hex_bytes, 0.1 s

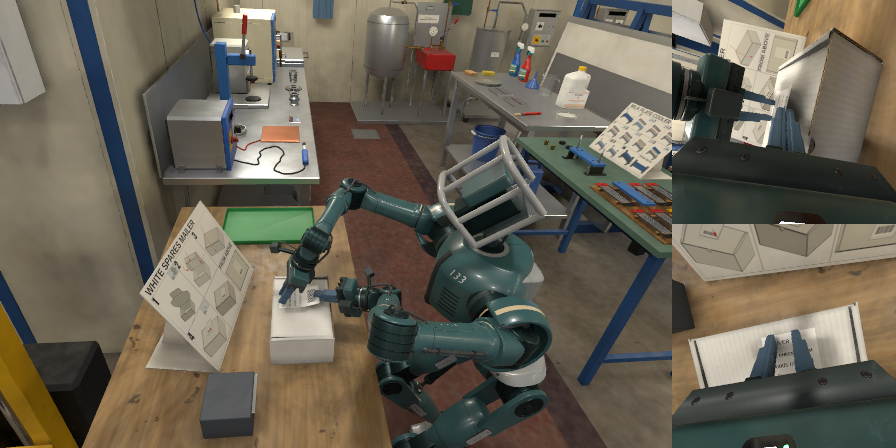R -111 810 863, -42 91 -4, -9 1 100, 22. L -11 809 870, -90 26 34, 29 96 4, 0. Base. Camera 1721, 3 55 84, 100 -5 0

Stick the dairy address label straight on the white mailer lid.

800800800800800800CD0800800800800800800FFE800800800
